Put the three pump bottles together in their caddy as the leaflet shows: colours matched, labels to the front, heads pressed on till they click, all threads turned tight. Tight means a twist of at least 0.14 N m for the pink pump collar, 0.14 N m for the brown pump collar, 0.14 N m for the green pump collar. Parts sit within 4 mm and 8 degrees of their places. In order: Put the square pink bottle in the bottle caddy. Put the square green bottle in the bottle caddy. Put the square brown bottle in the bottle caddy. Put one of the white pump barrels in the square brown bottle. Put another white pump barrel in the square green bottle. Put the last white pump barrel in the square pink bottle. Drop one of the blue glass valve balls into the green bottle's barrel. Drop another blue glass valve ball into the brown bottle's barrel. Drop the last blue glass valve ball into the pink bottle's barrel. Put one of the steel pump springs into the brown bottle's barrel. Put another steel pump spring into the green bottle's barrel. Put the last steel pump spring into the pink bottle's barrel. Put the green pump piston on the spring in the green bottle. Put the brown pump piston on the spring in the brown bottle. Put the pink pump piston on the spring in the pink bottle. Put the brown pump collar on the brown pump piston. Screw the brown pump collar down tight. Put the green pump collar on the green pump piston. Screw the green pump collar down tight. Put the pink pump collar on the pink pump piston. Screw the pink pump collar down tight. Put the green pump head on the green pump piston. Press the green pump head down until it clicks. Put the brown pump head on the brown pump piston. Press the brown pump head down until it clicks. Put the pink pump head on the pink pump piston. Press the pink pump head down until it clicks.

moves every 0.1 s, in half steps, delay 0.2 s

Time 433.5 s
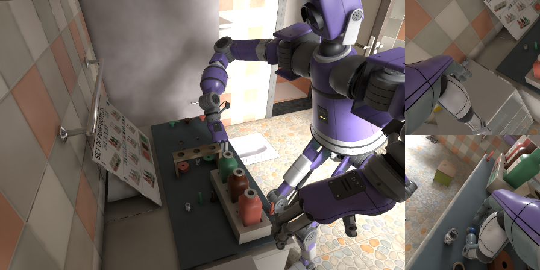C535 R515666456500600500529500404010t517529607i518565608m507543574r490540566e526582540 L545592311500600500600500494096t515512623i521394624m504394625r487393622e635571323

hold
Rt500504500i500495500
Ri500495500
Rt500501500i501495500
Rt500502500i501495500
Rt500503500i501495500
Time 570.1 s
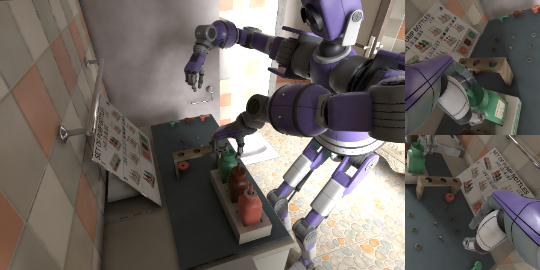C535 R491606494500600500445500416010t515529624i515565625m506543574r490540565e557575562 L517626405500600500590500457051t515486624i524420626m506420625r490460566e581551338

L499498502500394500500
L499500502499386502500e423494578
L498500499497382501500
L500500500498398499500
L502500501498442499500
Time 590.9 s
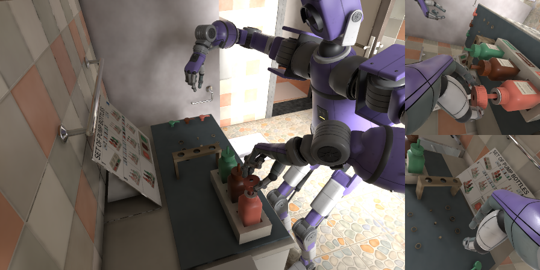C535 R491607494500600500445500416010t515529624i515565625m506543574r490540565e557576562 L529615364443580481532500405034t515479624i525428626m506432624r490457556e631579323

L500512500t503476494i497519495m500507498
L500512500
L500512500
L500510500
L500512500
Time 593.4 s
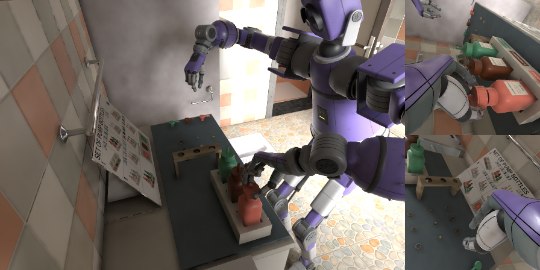C535 R491606494500600500445500416010t515529624i515565625m506543574r490540565e557576562 L530622364442579481532501405034t515480624i524428626m505432624r490457556e632581323

hold
hold
hold
hold
hold
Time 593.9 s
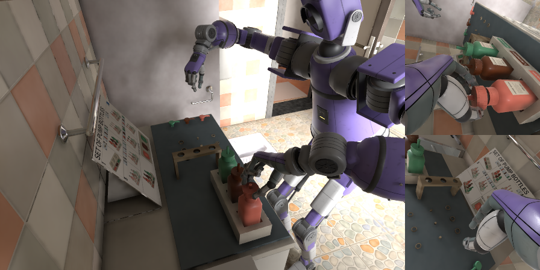C535 R491607494500600500445500416010t515529624i515565625m506543574r490540565e557576562 L529622364442579481532501405034t515479624i524428626m506432624r490457556e631581323

L500502500
L502502501
L502506501
L500512500
L502514501
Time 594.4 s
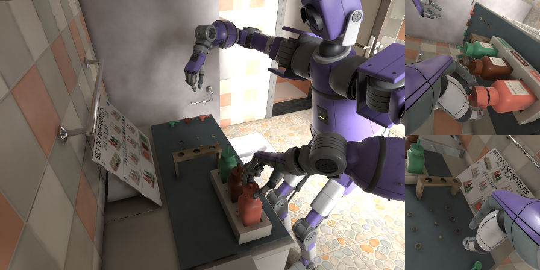C535 R491607494500600500445500416010t515529624i515565625m506543574r490540565e557576562 L529622364442579481532501405034t515479624i525428626m506432624r490457556e631581323

L500500500t505475493i497519494
hold
L498500499500500500500
hold
hold
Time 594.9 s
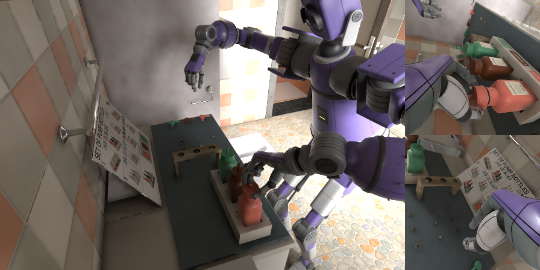C535 R491607494500600500445500416010t515529624i515565625m506543574r490540565e557576562 L529622364442579481532501405034t516480624i524428626m506432624r490457556e631581323

hold
hold
L500500500
L502498501
L503500499
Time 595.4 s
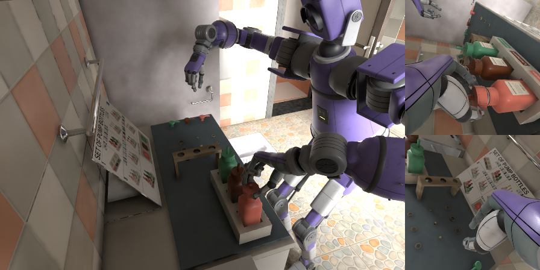C535 R491607494500600500445500416010t515529624i515565625m506543574r490540565e557576562 L529622364442579481532501405034t516479624i524428626m506432624r490457556e631581323

L501504498
L500510500
L500500500
hold
hold
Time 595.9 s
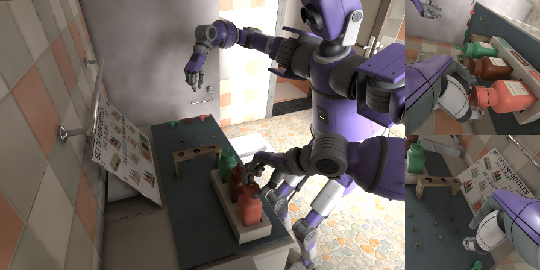C535 R491606494500600500445500416010t515529624i515565625m506543574r490540565e557576562 L530622364441579481532501405034t516479624i524428626m506432624r490457556e632581323

hold
hold
hold
hold
Lt503475493m500504499
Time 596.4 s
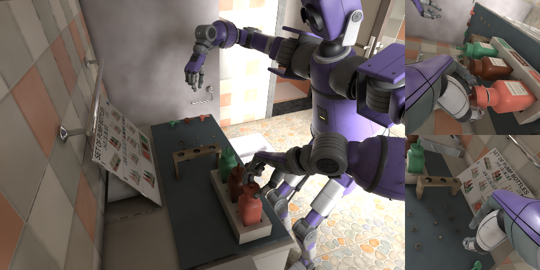C535 R491607494500600500445500416010t515529624i515565625m506543574r490540565e557576562 L530622364442579481532501405034t516479624i524428626m506432625r490457556e632581323

L499498502
hold
L497502501
L500506500
L500508500
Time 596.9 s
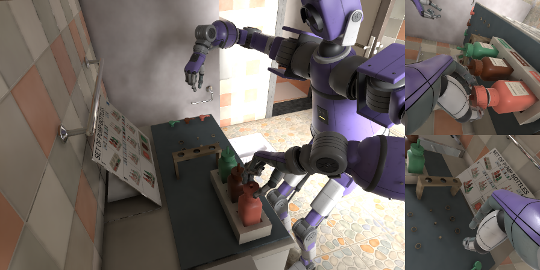C535 R491607494500600500445500416010t515529624i515565625m506543574r490540565e557576562 L530622364442579481532501405034t515479624i524428626m506432625r490457556e632581323

L500500500
hold
hold
hold
hold
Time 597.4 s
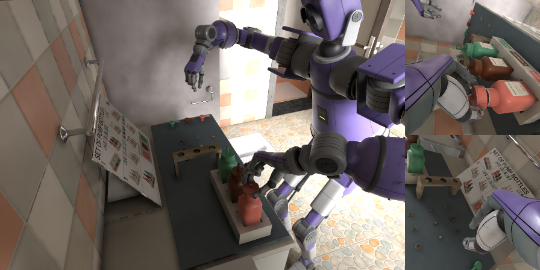C535 R491607494500600500445500416010t515529624i515565625m506543574r490540565e557576562 L529622364442579481532501405034t515479624i524428626m506432625r490457556e631581323

hold
hold
hold
L501498498
L500496496
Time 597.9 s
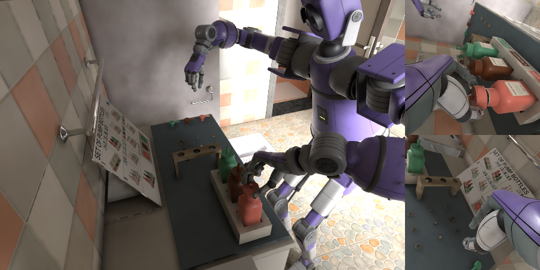C535 R491607494500600500445500416010t515529624i515565625m506543574r490540565e557576562 L529622364442579481532501405034t515479624i524428626m506432625r490457556e631581323

L499500497
L498506499
L500510500
hold
L500500500
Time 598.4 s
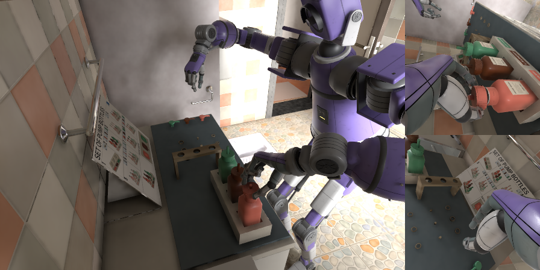C535 R491606494500600500445500416010t515529624i515565625m506543574r490540565e557576562 L529622364442579481532501405034t515479624i524428626m506432625r490457556e632581323

hold
hold
hold
L500500500
hold
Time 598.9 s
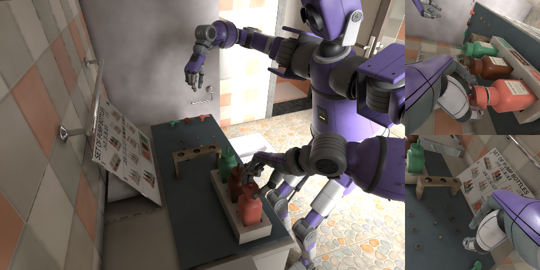C535 R491607494500600500445500416010t515529624i515565625m506543574r490540565e557576562 L529622364442579481532501405034t515479624i524428626m506432625r490457556e631581323

hold
L500482500
L502462501
L502458501
L499468502
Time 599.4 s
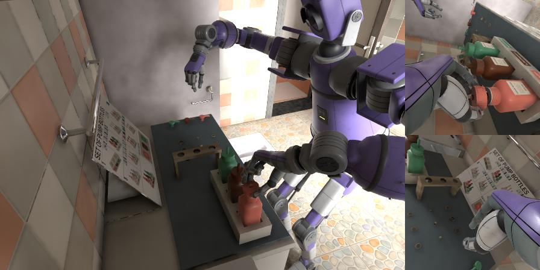C535 R491607494500600500445500416010t515529624i515565625m506543574r490540565e557576562 L529621364442579481532501405034t515479624i524428626m506432625r490457556e631581323

L499484502
Lt504476494
L500498500
hold
L500500500
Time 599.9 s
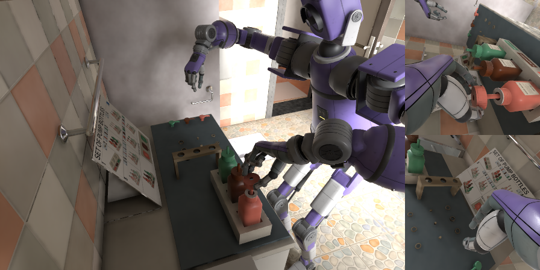C535 R491607494500600500445500416010t515529624i515565625m506543574r490540565e557576562 L529614364442579481532501405034t515479624i524428626m506432625r490457556e631579323

L501506498501500503500
L503512499500500507500
L504512500500500507500
L503512502501500505500
L502512501
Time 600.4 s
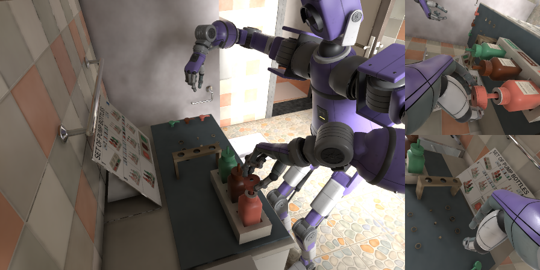C535 R491607494500600500445500416010t515529624i515565625m506543574r490540565e557576562 L529615364440578481532502405034t515479624i524428626m506432625r490457556e632579323

L500512500499500502500
L500512500
L500512500
L500512500
L500512500
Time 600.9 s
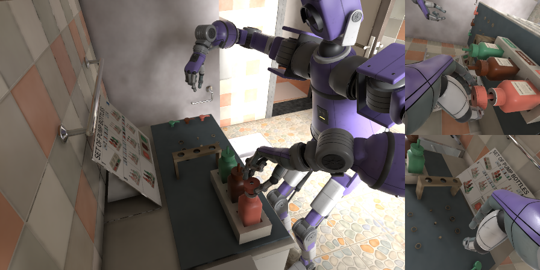C535 R491607494500600500445500416010t515529624i515565625m506543574r490540565e557576562 L530618364438576481532503405034t515479624i524428626m506432625r490457556e634580323

L500510500
L500510500
L500512500
L500512500
L500508500
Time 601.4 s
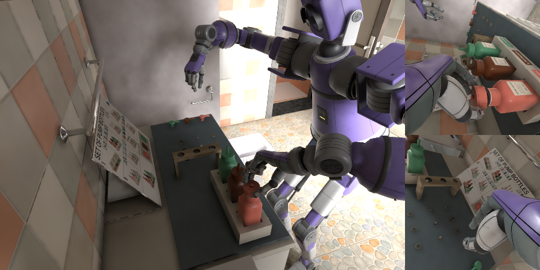C535 R491607494500600500445500416010t515529624i515565625m506543574r490540565e557576562 L530621364438576481532503405034t515479624i524428626m506432625r490457556e634581323

L500506500
L500500500
hold
hold
hold
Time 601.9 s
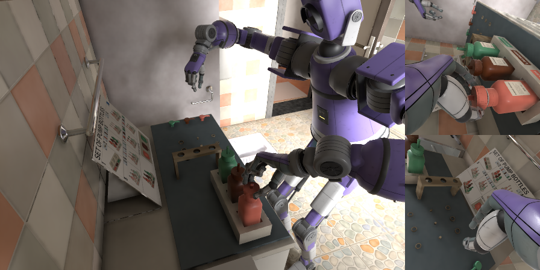C535 R491607494500600500445500416010t515529624i515565625m506543574r490540565e557576562 L530622364438576481532503405034t515479624i524428625m506432625r490457556e634581323

hold
hold
hold
hold
hold
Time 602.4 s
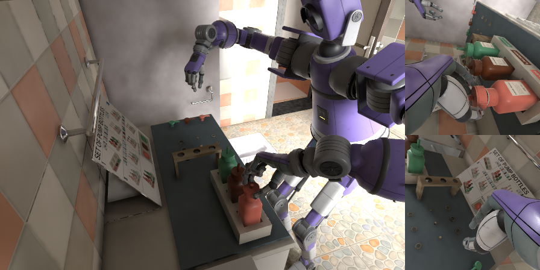C535 R491607494500600500445500416010t515529624i515565625m506543574r490540565e557576562 L530622364438576481532503405034t515479624i524428625m506432625r490457556e634581323

L502500501
L502498501
L501500498
L501504498
L498508499
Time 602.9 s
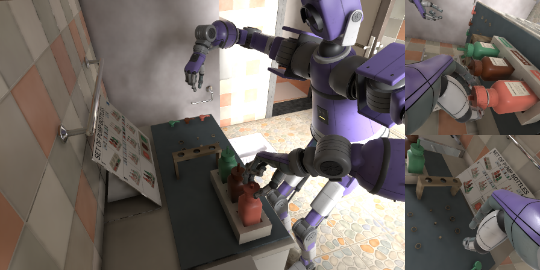C535 R491607494500600500445500416010t515529624i515565625m506543574r490540565e557576562 L530622364438576481532503405034t515479624i524428625m506432625r490457556e634581323

L498508499
L500500500
hold
L498500499
hold
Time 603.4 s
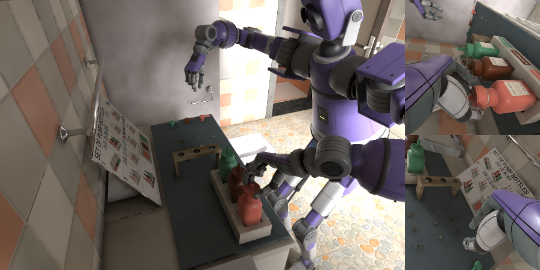C535 R491607494500600500445500416010t515529624i515565625m506543574r490540565e557576562 L530622364438576481532503405034t515479624i524428625m506432625r490457556e634581323

hold
L500500500
hold
hold
hold
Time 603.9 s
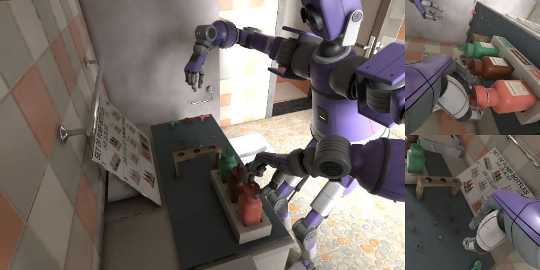C535 R491607494500600500445500416010t515529624i515565625m506543574r490540565e557576562 L530622364438576481532503405034t515479624i524428625m506432625r490457556e634581323

hold
L498500499
L497498501
L497500501
L500504500
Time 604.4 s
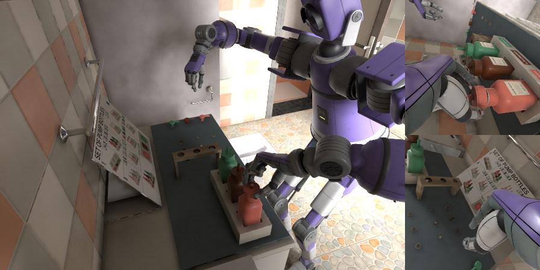C535 R491607494500600500445500416010t515529624i515565625m506543574r490540565e557576562 L530622364438576481532503405034t515479624i524428625m506432625r490457556e634581323

L500508500
L500506500
L500500500
hold
hold
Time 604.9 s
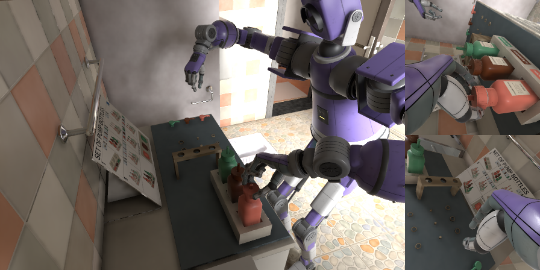C535 R491606494500600500445500416010t515529624i515565625m506543574r490540565e557576562 L530623364438576481532503405034t515479624i524428625m506432625r490457556e634581323

hold
hold
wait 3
L500498500
L502496501
L502500501
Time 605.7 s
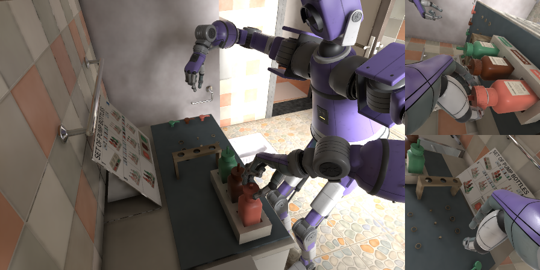C535 R491607494500600500445500416010t515529624i515565625m506543574r490540565e557576562 L530623364438576481532503405034t515479624i524428625m506432625r490457556e634581323

L502504501
L501506498
hold
L500500500
hold
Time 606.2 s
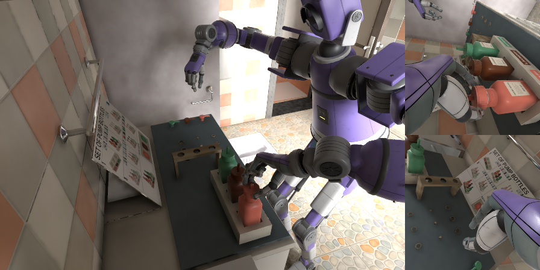C535 R491607494500600500445500416010t515529624i515565625m506543574r490540565e557576562 L530623364438576481532503405034t515479624i524428625m506432625r490457556e634581323

hold
hold
hold
hold
hold
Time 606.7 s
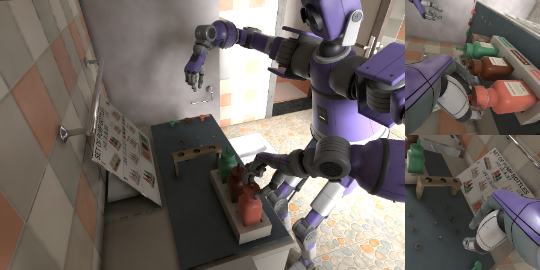C535 R491607494500600500445500416010t515529624i515565625m506543574r490540565e557576562 L530623364438576481532503405034t515479624i524428625m506432625r490457556e634581323

hold
hold
hold
hold
L499498497
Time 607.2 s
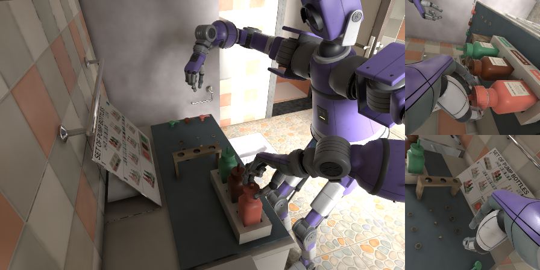C535 R491607494500600500445500416010t515529624i515565625m506543574r490540565e557576562 L530623364438576481532503405034t515479624i524428625m506432625r490457556e634581323

hold
L499500497
L499506497
L501510498
L500500500
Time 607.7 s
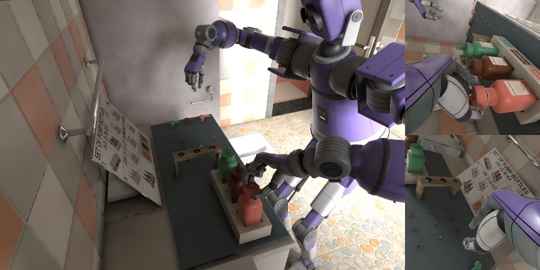C535 R491607494500600500445500416010t515529624i515565625m506543574r490540565e557576562 L530623364438576481532503405034t515479624i524428625m506432625r490457556e634581323

hold
hold
hold
hold
hold
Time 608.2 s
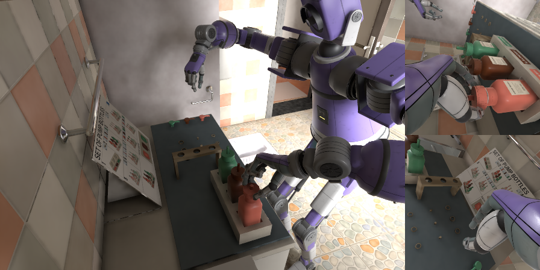C535 R491607494500600500445500416010t515529624i515565625m506543574r490540565e557576562 L530623364438576481532503405034t515479624i524428625m506432625r490457556e634581323

hold
L502498501
L503496502
L502498501
L500504500
L500506500
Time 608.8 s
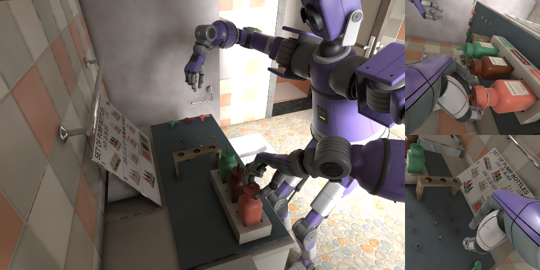C535 R491607494500600500445500416010t515529624i515565625m506543574r490540565e557576562 L530622364438576481532503405034t515479624i524428625m506432625r490457556e634581323

L500506500
L500508500
L500500500
hold
hold
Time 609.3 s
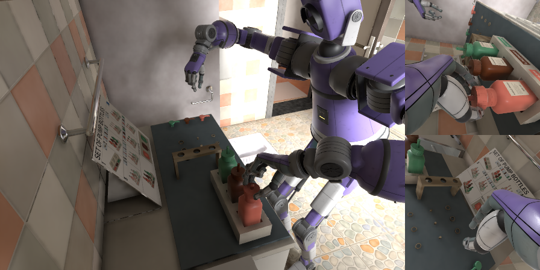C535 R491606494500600500445500416010t515529624i515565625m506543574r490540565e557576562 L530623364437576481532503405034t515480624i524428625m506432624r490457556e634581323

hold
L500500500
hold
hold
hold
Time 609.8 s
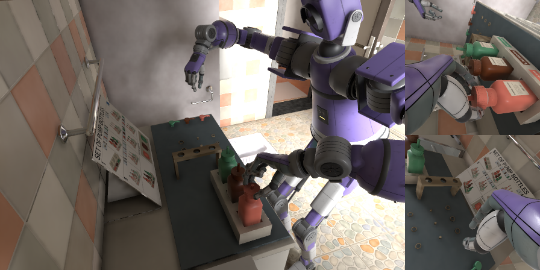C535 R491607494500600500445500416010t515529624i515565625m506543574r490540565e557576562 L530623364438576481532503405034t515479624i524428625m506432624r490457556e634581323

hold
hold
L500478500
L500458500
L498456499
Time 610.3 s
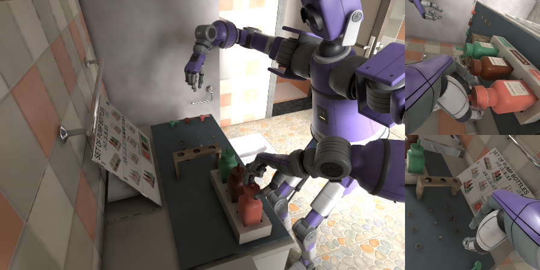C535 R491607494500600500445500416010t515529624i515565625m506543574r490540565e557576562 L530623364438576481532503405034t515479624i524428625m506432625r490457556e634581323

L497464501
L499480502501502498500
hold
hold
hold
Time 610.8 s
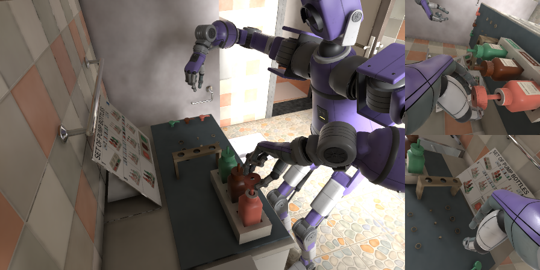C535 R491607494500600500445500416010t515529624i515565625m506543574r490540565e557576562 L530613364438576482532503405034t515479624i524428625m506432625r490457556e634579323

L501504498501500503500
L501508498499500509500
L503512499500500512500t503476494
L503512499500500512500
L503512499499498509500
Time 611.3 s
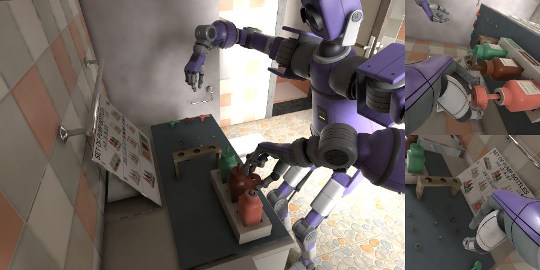C535 R491607494500600500445500416010t515529624i515565625m506543574r490540565e557576562 L530614364436575482531504405034t515479624i524428625m506432625r490457556e635579323

L502512501
L500512500500500500500
L500512500
L500512500
L500512500
